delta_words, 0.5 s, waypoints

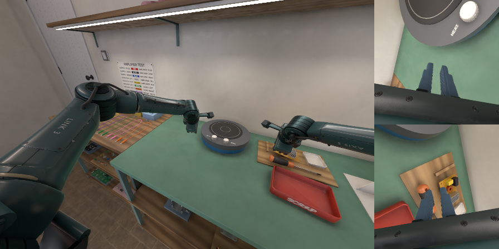R 410 375 442, 28 80 54, 47 -60 65, 16. L 45 371 583, 17 80 58, -16 60 -78, 16. Base. Camera 488, 0 51 86, 100 0 0

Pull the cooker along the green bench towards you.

R left 1 down 11 away 106 tipaway 9 ccw 12 tipright 9 L right 71 down 9 away 79 tipaway 13 cw 7 tipright 2 B500500500
